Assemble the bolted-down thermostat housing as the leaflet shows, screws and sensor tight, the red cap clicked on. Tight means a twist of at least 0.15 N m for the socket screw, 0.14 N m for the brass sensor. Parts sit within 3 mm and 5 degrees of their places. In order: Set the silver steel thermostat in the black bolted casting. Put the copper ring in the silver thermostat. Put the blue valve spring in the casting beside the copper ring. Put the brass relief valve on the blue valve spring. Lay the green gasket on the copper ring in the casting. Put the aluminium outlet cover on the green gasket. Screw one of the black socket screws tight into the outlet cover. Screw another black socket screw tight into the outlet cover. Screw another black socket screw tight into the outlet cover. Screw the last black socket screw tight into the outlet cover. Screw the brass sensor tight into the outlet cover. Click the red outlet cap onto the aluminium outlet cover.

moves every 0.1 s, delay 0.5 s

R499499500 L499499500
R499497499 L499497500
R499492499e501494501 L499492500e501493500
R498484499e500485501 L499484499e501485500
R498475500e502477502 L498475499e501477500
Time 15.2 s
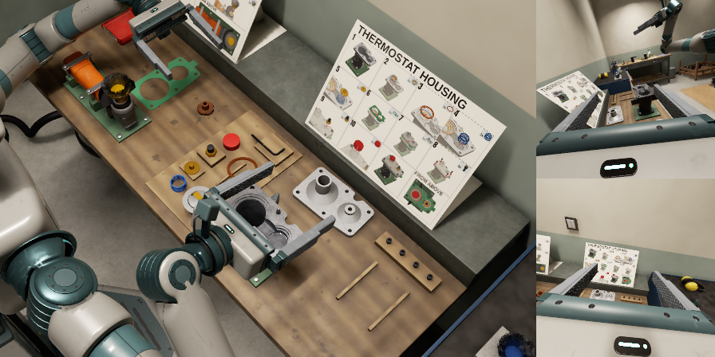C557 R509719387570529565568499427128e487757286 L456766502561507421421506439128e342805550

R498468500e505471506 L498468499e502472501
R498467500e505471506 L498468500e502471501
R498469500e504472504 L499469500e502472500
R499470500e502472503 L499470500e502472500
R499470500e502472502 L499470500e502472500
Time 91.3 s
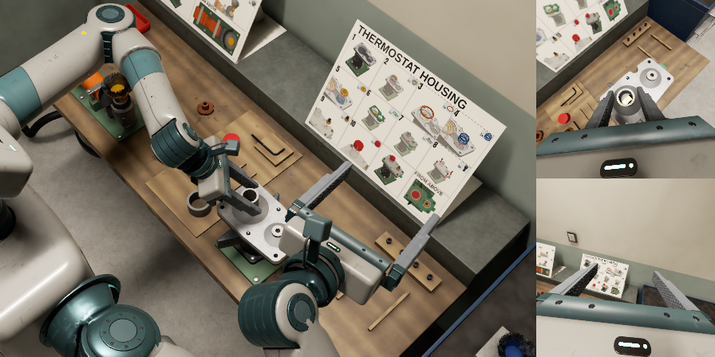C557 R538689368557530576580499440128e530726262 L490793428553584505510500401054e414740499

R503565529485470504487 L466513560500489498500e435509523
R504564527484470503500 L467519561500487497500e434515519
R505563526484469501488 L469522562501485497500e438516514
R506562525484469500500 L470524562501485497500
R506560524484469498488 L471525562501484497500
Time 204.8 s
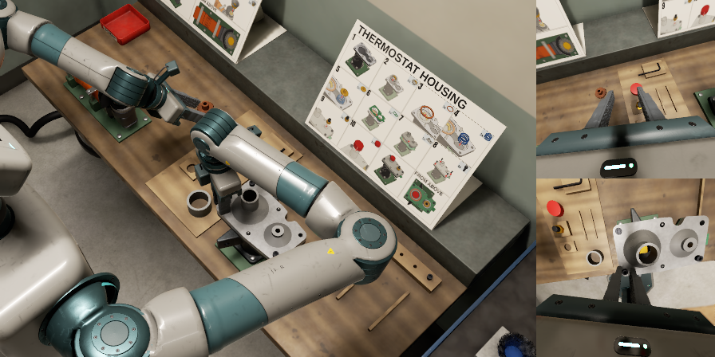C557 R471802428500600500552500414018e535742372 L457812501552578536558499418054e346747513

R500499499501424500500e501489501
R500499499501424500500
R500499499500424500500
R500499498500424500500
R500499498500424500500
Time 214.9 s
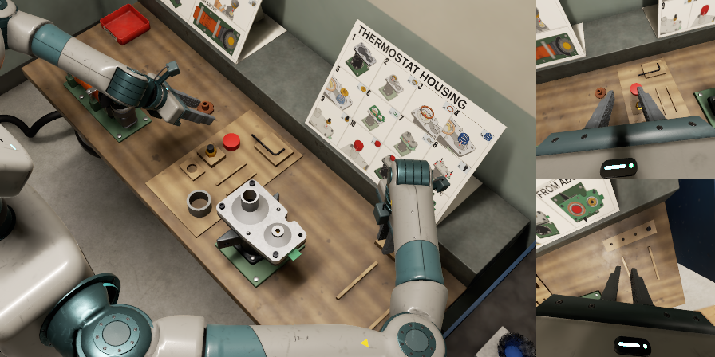C557 R563815410499600500521500402024e547740326 L457811501552578536558499418054e346748513

R515517496
hold
hold
hold
R499499499
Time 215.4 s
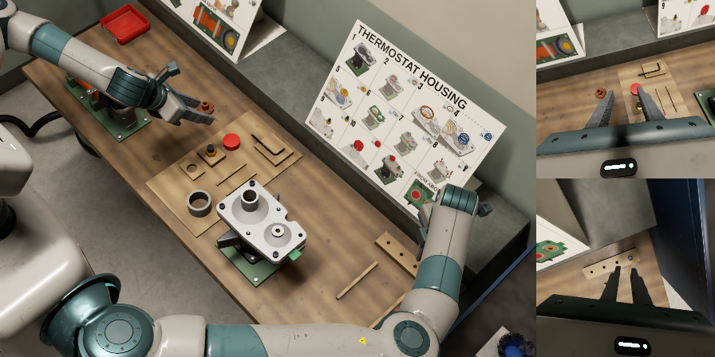C557 R587830403499600500521500402024e546746330 L457811501552578536558499418054e346748513

hold
hold
hold
hold
hold
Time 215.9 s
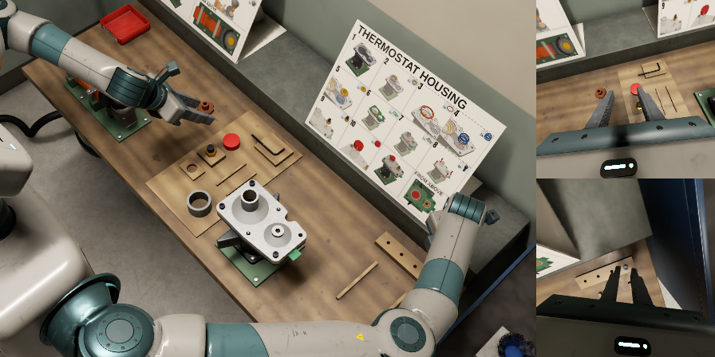C557 R589833403500600500521500402024e545748331 L457811501552578536558499418054e346748513

R498498500
hold
hold
R499499500
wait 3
R499506499
R500514499500501500500
R500518499
R500517499
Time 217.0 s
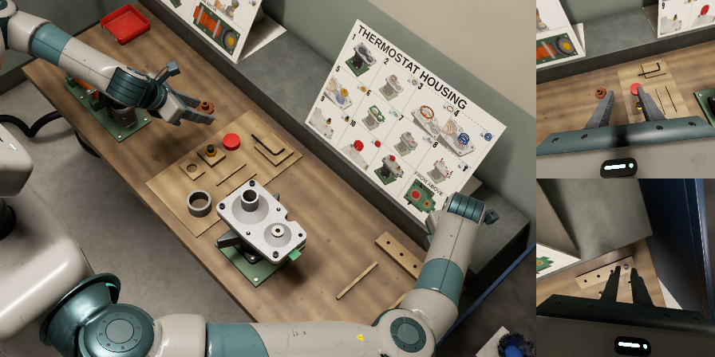C557 R589833403500600500521500402024e545748331 L457811501552578536558499418054e346748513

R500513499
R499510499
hold
hold
hold
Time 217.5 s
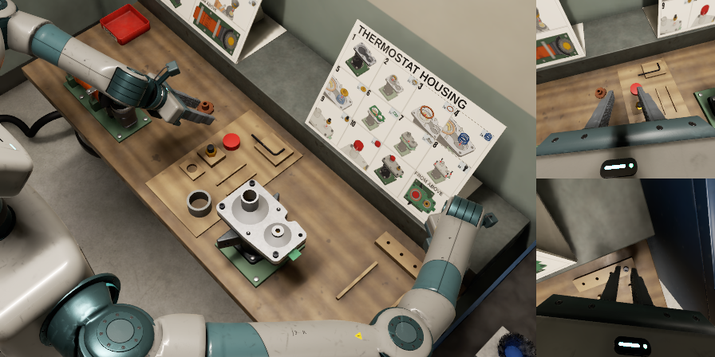C557 R589837403500600500520500402024e545749332 L457811501552578536558499418054e346748513

R499500499500500500476
hold
hold
hold
hold
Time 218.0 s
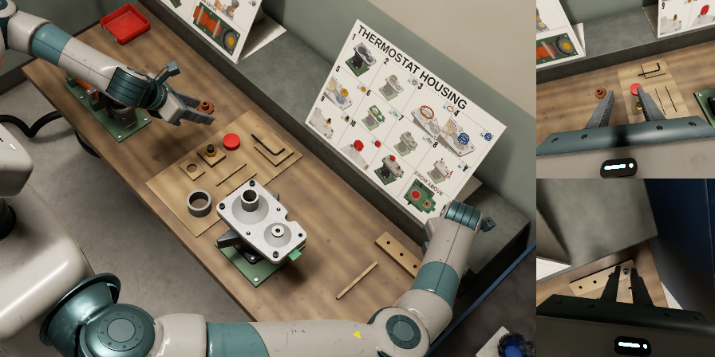C557 R589841403500600500520500402024e544751333 L457811501552578536558499418054e346748513

hold
R499487499500498500500
R499474499500495500500
R498458500500480500500
R496450500500464500500
R494447500500451500500
R492448500500445500500
R488451501500442501500
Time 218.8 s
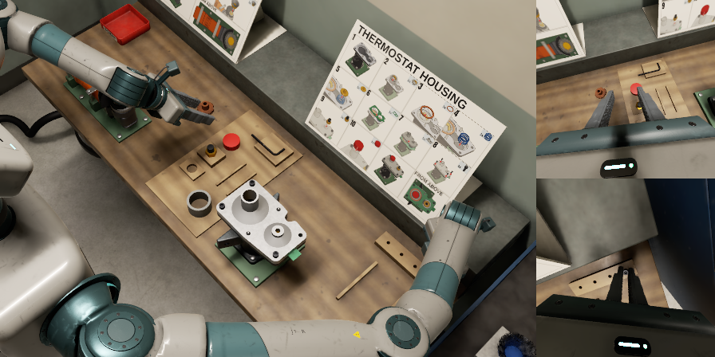C557 R589840403500600500521500402012e544751333 L457812501552578536558499418054e346748513

R485453501500441501500e503475493
R480456501500441501500e503475493
R477459501500441500500e503478494
R474463501500441501500
R471467502500441501500
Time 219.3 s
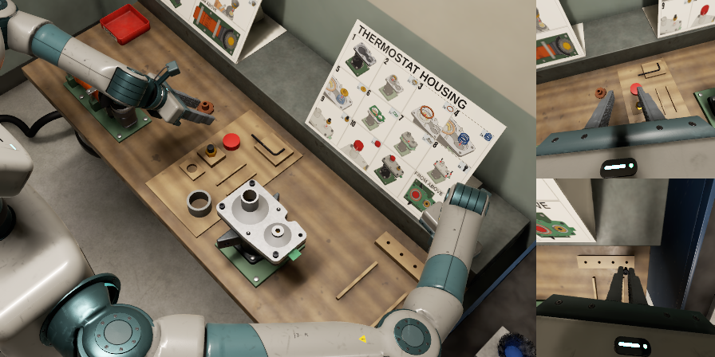C557 R588823403501600500562500422012e547742329 L457811501552578536558499418054e346748513

R468470502500441501500
R466474502500441501500
R464477502500441500500
R462481503500441500500
R460484503500441500500
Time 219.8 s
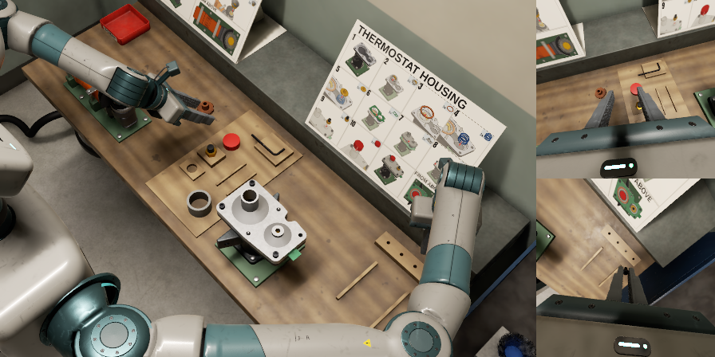C557 R580804404501600500600499499012e548732324 L457812501552578536558499418054e346748513

R460486503500441501500
R459489503500442501500e500495502
R459491503500442501500e500495503
R457493503500441501500e500496507
R457495503500441500500e500498507
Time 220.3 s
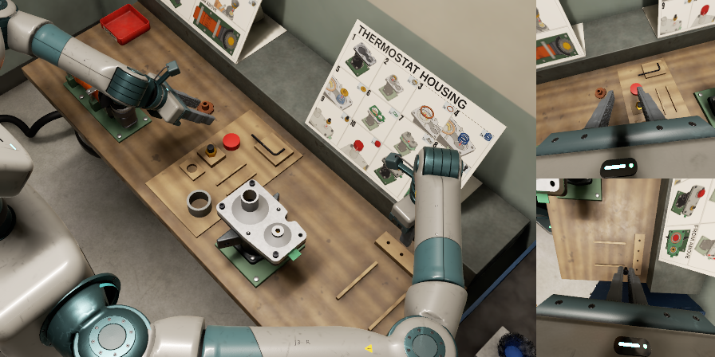C557 R568796405501600500575499566012e548729322 L457811501552578536558499418054e346748513

R456496503500441500500e500499508
R455498503500441500500e500499509
R454499503500441501500
R453500503500441501500
R452502503500441501500
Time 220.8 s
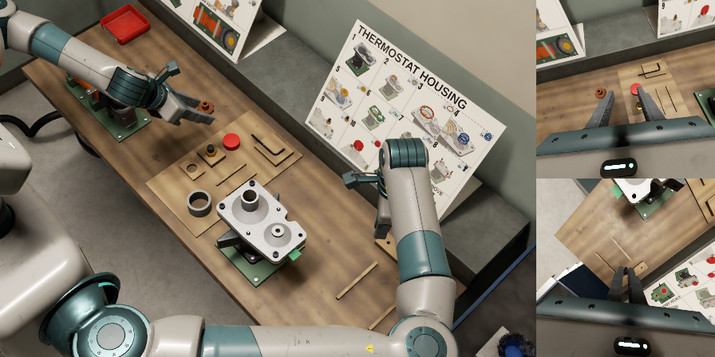C557 R551792407500600500496500600012e548727322 L457812501552578536558499418054e346747512

R451503503500442500500
R453505503500447500500
R457505503500453500500
R466506502500463501500
R475506501500473501500
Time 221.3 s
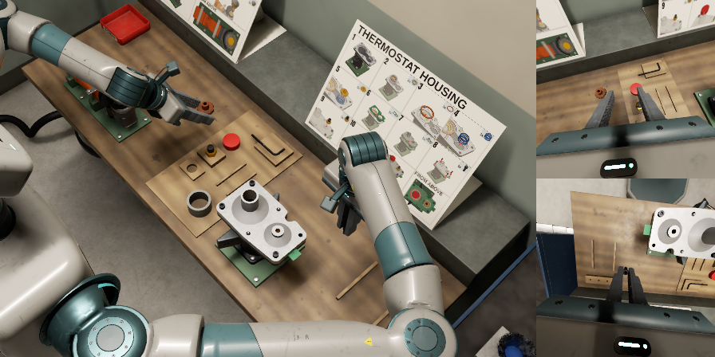C557 R533791409500600500425500566012e548727325 L457811501552578536558499418054e346748513

R485504500500484501500
hold
hold
hold
hold
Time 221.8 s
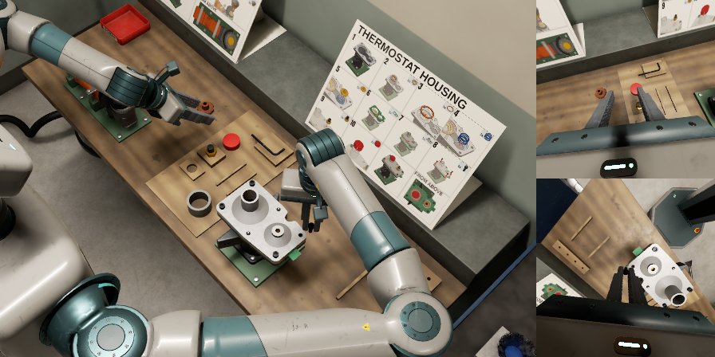C557 R517793411500600500400500509012e548728331 L457811501552578536558499418054e346748513

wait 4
R500500499
hold
hold
R499501498500496499500e500499501
R499503498500492499500e500499501
R498506498500490499500
R499509498501490499500
R499511499
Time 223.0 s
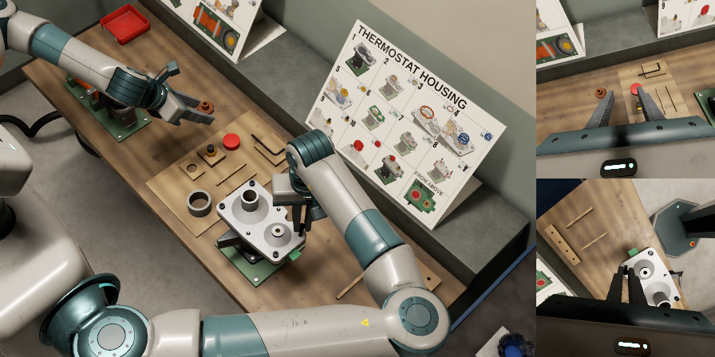C557 R514795411499600500400499495012e548729333 L457812501552578536558499418054e346748513

R499512499
R499512499
R499512499
hold
hold
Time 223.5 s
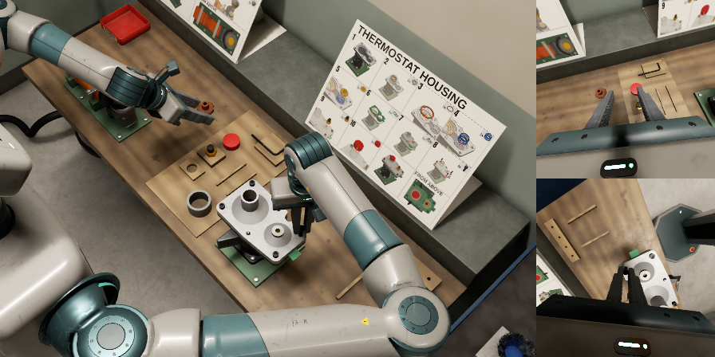C557 R514796411500600500401500486012e548729333 L457811501552578536558499418054e346747512

R500501498
hold
hold
R500501498500523500500
R500501498500546501500
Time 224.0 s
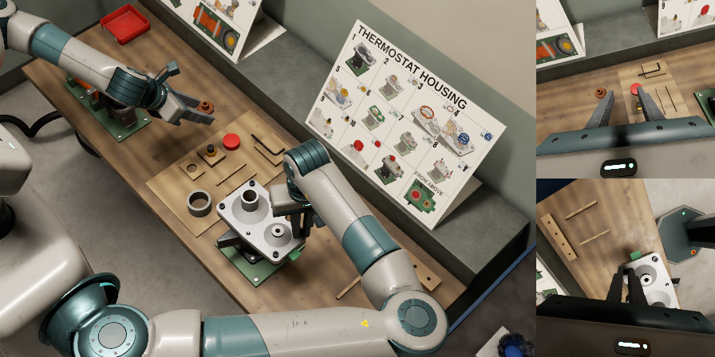C557 R514801411501600501401501483012e548732333 L457812501552578536558499418054e346747512

R500501498500565501500
R500501498500573501500e499504502
R500501498499575500500
R500501498499576500500
R499501498500576501500
R499501498500577501500
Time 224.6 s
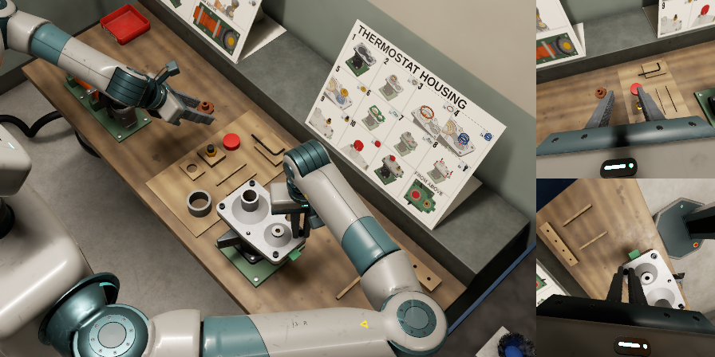C557 R514801411501600501400501501012e548733332 L457812501552578536558499418054e346747512

R499501498500577500500
R499501498500577500500e499505502
R499501499500576500500
R499501499500576501500
R499501499500576501500
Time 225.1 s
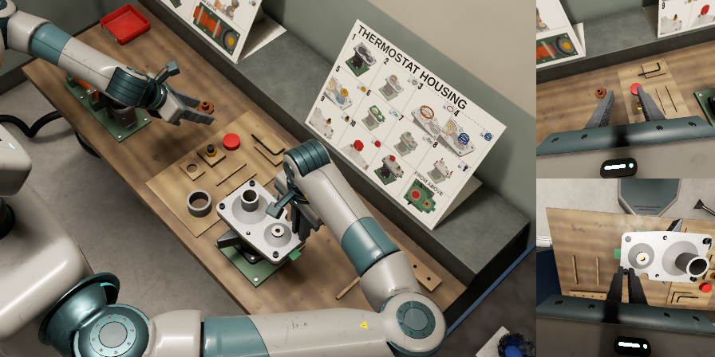C557 R514801411501600500447500585012e547734333 L457812501552578536558499418054e346748513

R499501499500577501500
R499501499500577500500
R499501499500577500500e499506501
R499501499500577500500
R500501499500577500500
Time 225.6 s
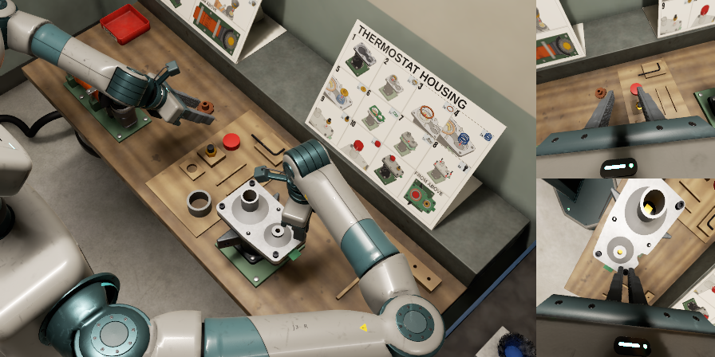C557 R514801411501600500555499583012e547737333 L457811501552578536558499418054e346747512

R500501499500577500500
R500501499500576500500
R500501499500576500500e499507500
R500501499500577500500
R500501499500577500500
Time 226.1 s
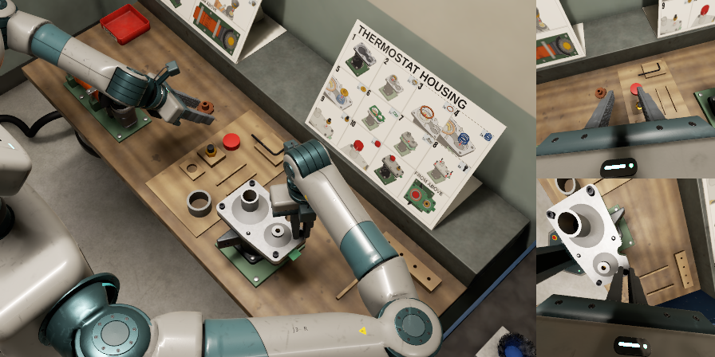C557 R514801411500600500600500494012e547739333 L457811501552578536558499418054e346747512

R500501499500577500500
R500501499500575500500
R500501499500558500500
R500501498500534500510
R500501498500497500507e500498501
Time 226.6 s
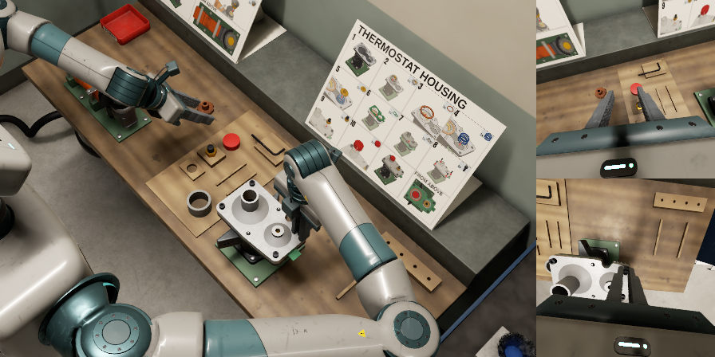C557 R513801411500600500555500417012e546742333 L457812501552578536558499418054e346747513

R500500499500464500500e501494501
R499498499500441500500
R499498499500430500500
R499499499500426500500
R500499499501425500500
